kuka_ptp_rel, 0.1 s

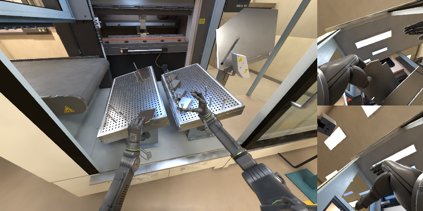R joints 23 40 -18 83 6 73 74, 502 -229 992, 22 94 27, -8 -25 96, 81, tips 13 -10 103, 18 88 105, 3 90 105, -11 91 103, -24 88 86. L joints 4 1 -27 99 13 28 -8, 529 -10 890, 91 -42 4, 1 -8 -100, 0, tips 13 -33 104, 18 -44 105, 3 -40 105, -11 -39 102, -22 -39 92. Torso joints 601. Camera 138 -18 1283, 77 -15 -62, -19 -98 0

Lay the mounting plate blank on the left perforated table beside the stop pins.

R: GRIP(80.3)
L: PTP_REL {A1 0.21, A2 -0.14, A3 -0.27, A4 -1.78, A5 -0.15, A6 1.54, A7 0.13}
L: GRIP(0.5)
